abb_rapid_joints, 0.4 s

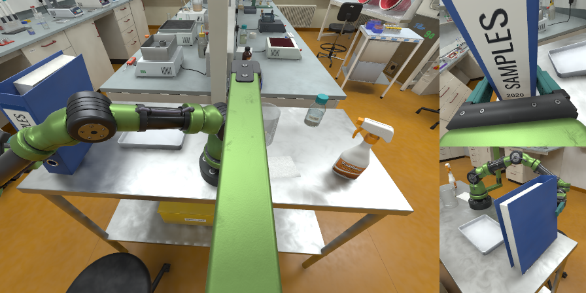R joints -35 62 -16 60 -97 111 -85, 547 43 166, 19 -96 -18, -97 -16 -18, 83. Camera -15 420 548, 4 -69 -72, -100 -6 0
MoveAbsJ [-34.5,62.2,-16.0,59.8,-97.1,110.9,-84.5], vmax, fine, tool0;
g_MoveTo 82.8;

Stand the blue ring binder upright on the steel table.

MoveAbsJ [-31.8,71.8,-18.3,41.3,-96.8,116.1,-106.2], vmax, fine, tool0;
g_MoveTo 72.4;
